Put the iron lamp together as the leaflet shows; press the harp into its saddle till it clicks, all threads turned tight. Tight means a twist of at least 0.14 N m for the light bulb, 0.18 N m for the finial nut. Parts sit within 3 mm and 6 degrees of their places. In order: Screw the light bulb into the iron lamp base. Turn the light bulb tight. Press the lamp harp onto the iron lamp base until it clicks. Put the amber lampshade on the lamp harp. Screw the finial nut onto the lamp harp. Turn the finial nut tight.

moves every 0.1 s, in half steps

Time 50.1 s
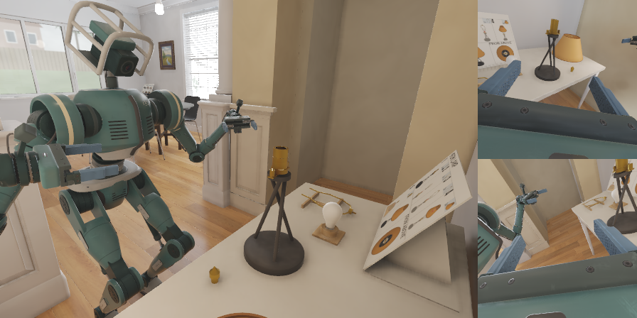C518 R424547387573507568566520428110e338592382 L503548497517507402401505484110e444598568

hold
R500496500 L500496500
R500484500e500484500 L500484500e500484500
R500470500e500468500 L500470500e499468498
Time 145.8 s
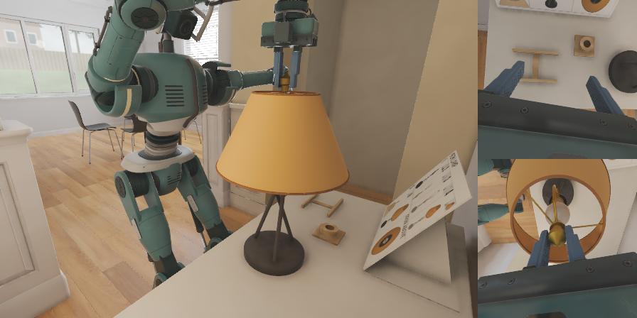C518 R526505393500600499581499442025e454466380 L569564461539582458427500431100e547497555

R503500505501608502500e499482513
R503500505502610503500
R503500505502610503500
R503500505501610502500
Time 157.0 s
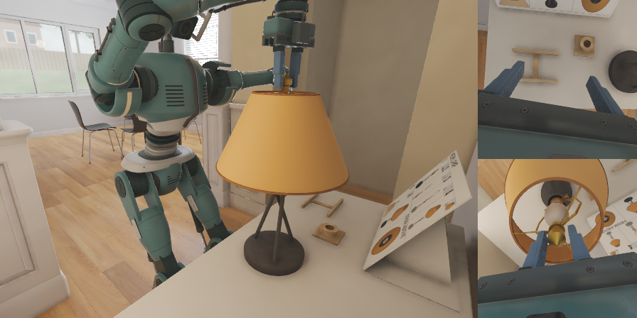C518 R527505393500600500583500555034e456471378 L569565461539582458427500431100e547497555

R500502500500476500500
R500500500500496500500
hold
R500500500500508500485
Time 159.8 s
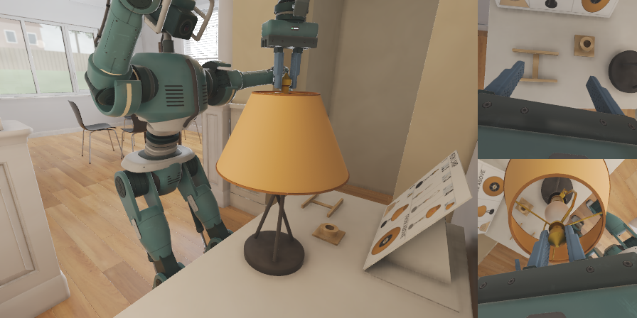C518 R527505393500600500403500474025e452458386 L569564461539582458427500431100e547497555

hold
hold
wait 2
R503500500500508500490
R504500502500520500500
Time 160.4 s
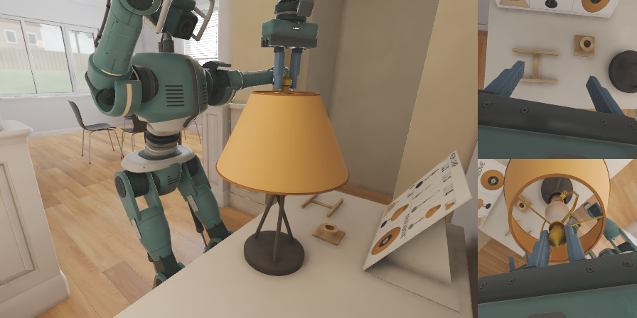C518 R527505393500600500406500467025e452458386 L569564461539582458427500431100e547497555

R504500502500528500500
R504500502500528500500
R504500502500518500500
hold
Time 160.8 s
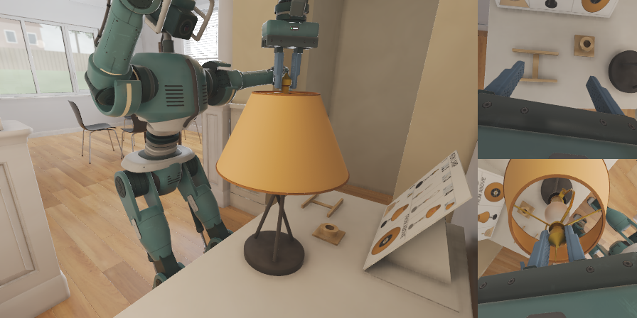C518 R527505393500600500402500482025e452457387 L569564461539582458427500431100e547497555

R502500503502504499500
hold
hold
R501500502500500500500
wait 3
R500500500
hold
hold
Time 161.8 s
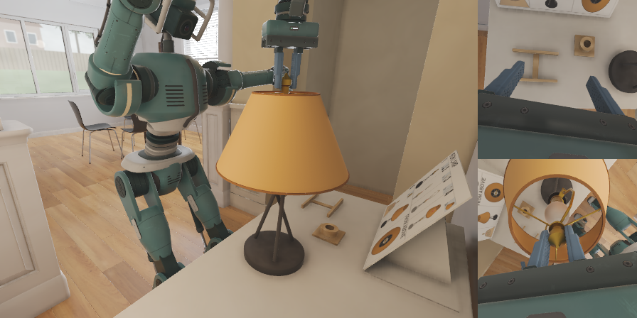C518 R527505393500600500401500483025e452457387 L569565461539582458427500431100e547497555

hold
R500500500500500500514
hold
hold
hold
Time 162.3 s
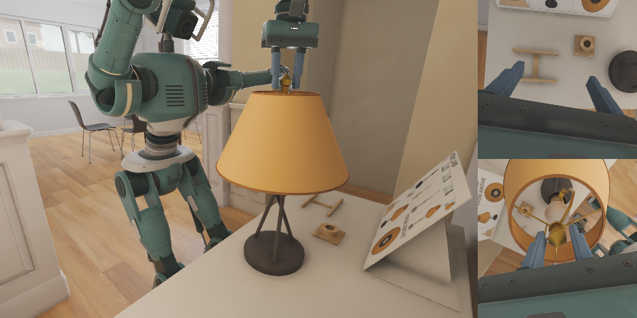C518 R527505393500600500401500483039e452457386 L569565461539582458427500431100e547497555

hold
hold
R501480502500502500521
R500460500500504497500
R483444493506502488500
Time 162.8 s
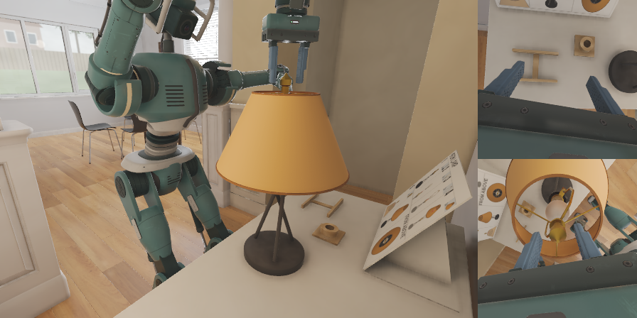C518 R527501393501600500401501484056e452456388 L569565461539582458427500431100e547497555

R463442479513500476500
R439456465521500463500
R424476458526500454500
R422486459527500452500
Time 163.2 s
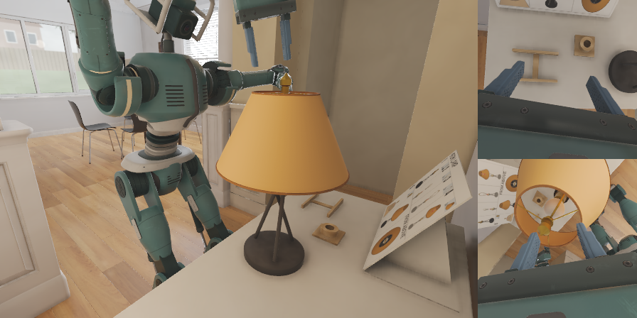C518 R515492387525596514405527486060e428455373 L569565461539582458427499431100e547497555

R429490462525500455500
R446492472519500467500
R463494479514500478500
R481496491507500490500
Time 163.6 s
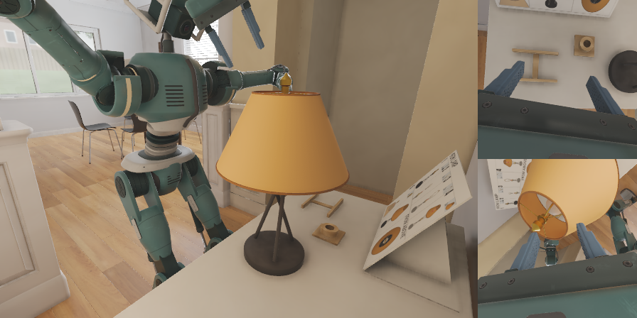C518 R504490381548584526415551491060e403466362 L569565461539582458427499431100e547497555

hold
R500500500500500500500
hold
hold
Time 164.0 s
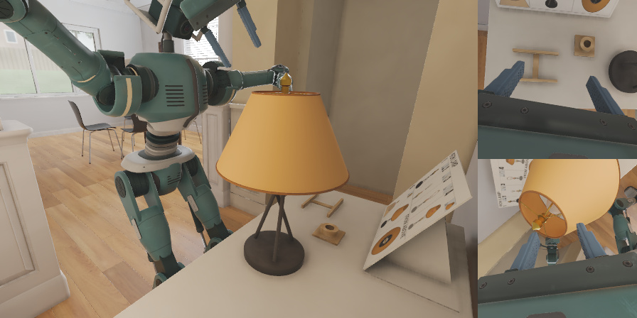C518 R502490380550582528416554492060e402467362 L569565461539582458427500431100e547497555

hold
hold
hold
hold
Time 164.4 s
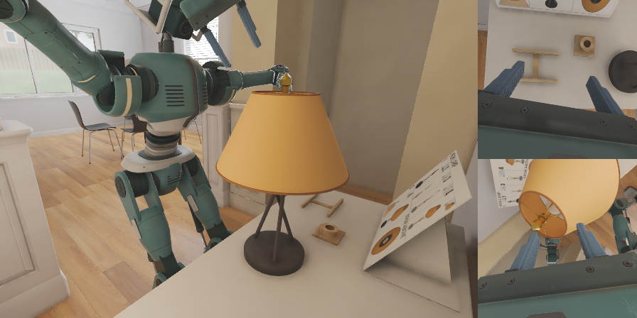C518 R502490380550582528416554492060e402467362 L569565461539582458427500431100e547497555

hold
hold
hold
hold
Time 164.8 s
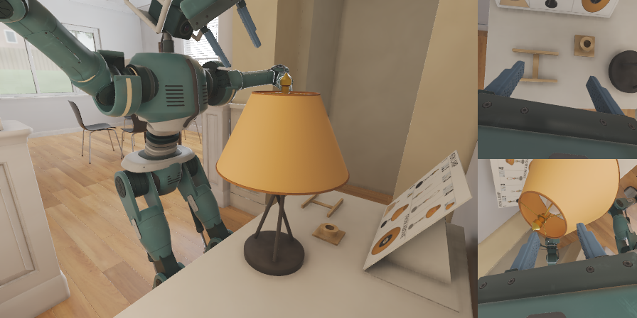C518 R502490380550582528416554492060e402467362 L569565461539582458427500431100e547497555

done
